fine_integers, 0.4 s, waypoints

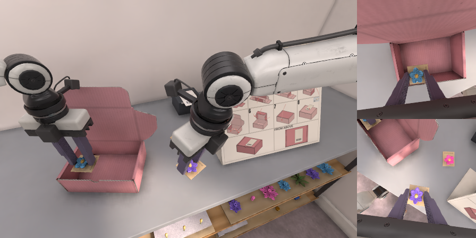R 401 -42 137, 16 14 -98, 66 -75 0, 41. L 445 257 108, 0 0 -100, -6 -100 0, 41. Base. Camera 154 -4 499, 76 -3 -65, -4 -100 0
40130,-4210,13739,-28554,-10779,-3028,4077,44509,25747,10808,-31394,971,24,4122,0,0,0

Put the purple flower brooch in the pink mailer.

40202,-4192,13775,-28515,-10791,-3059,3811,44517,25769,7374,-31396,970,26,3939,3,-1,0
